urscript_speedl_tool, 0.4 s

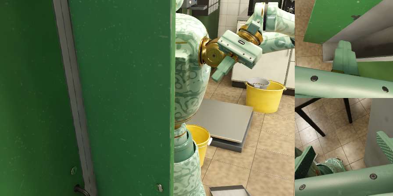R -79 380 1007, 58 66 -48, -65 2 -76, 110. L 179 303 722, -65 67 -35, -69 -33 65, 0. Camera 1493, -1 45 89, 100 3 0

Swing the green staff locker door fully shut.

speedl(in_tool([0.000, 0.000, 0.000, 0.00, 0.00, 0.00]), a=5) # right
rq_move(0) # right
speedl(in_tool([0.137, -0.143, 0.138, -0.18, 0.20, 0.39]), a=5) # left
rq_move(255) # left
